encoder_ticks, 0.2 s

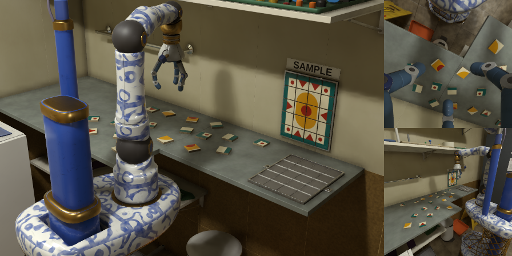R joints -35 -9 -7 102 -1 86 -62, 334 145 291, 0 0 -100, -2 100 0, 74, tips 0 -45 146, 39 23 147, -39 22 146. Torso joints 513. Base. Camera -752 -1133 838, 63 67 -39, 73 -68 1
1646,1948,1973,3213,2040,3032,1341,74,0,-45,146,39,23,147,-39,22,146,513,0,0,2048

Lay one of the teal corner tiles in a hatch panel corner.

1650,1948,1971,3267,2039,2977,1334,74,0,-45,146,39,23,147,-39,22,147,513,0,0,2048
